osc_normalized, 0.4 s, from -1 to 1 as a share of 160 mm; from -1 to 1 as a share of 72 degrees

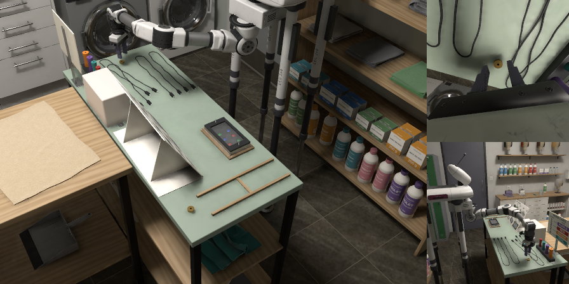R 553 -523 62, -2 1 -100, 91 41 -1, 40. Base. Camera 1572 1233 1287, -51 -54 -68, -74 68 2

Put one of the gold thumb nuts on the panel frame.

[-0.004, -0.026, -0.059, 0.000, 0.000, 0.000, 0.27, 0.000, 0.000, 0.000]
